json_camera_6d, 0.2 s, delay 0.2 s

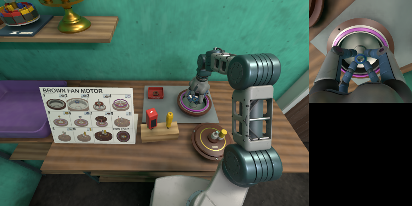R 240 -26 878, 0 63 78, -19 -76 62, 34, tips 0 -27 157, 27 0 157, 0 26 157, -26 0 157. Base. Head 9 51. Camera 1555, 0 -63 -78
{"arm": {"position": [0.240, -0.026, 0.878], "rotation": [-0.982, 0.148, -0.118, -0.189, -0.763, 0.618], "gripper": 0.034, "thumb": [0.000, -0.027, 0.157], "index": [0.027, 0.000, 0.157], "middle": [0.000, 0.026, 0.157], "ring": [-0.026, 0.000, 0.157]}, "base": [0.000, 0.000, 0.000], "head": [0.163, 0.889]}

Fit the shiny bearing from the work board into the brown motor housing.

{"arm": {"position": [0.241, -0.024, 0.878], "rotation": [-0.982, 0.148, -0.117, -0.188, -0.764, 0.617], "gripper": 0.019, "thumb": [0.000, -0.014, 0.151], "index": [0.005, 0.000, 0.147], "middle": [0.000, 0.005, 0.147], "ring": [-0.005, 0.000, 0.147]}, "base": [0.000, 0.000, 0.000], "head": [0.161, 0.888]}
